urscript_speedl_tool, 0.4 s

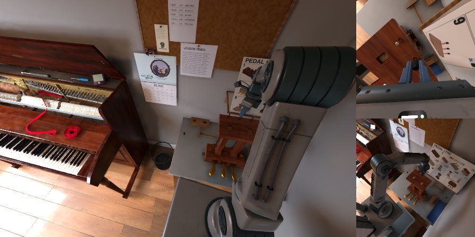R 349 507 467, 0 100 0, 68 0 73, 15. Base. Camera 921, 0 76 65, 100 0 0

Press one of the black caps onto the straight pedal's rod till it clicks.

speedl(in_tool([0.001, 0.001, 0.019, 0.00, 0.00, 0.00]), a=5)
rq_move(254)
set_base([0.000, 0.000, 0.000])
